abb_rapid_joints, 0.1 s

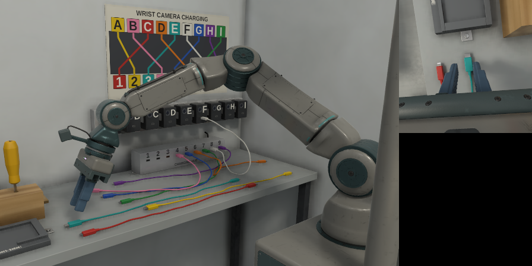R joints -12 54 59 87 -45 44 -10, 453 516 56, 3 41 -91, 100 -3 1, 25. Torso joints 457. Camera -347 766 401, 78 -59 -21, -60 -80 2
MoveAbsJ [-12.3,53.6,59.5,86.6,-44.8,43.9,-10.1], vmax, fine, tool0;
g_MoveTo 24.7;
Set_torso [456.5];

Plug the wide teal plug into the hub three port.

MoveAbsJ [-12.4,55.1,59.8,85.7,-45.0,44.3,-12.7], vmax, fine, tool0;
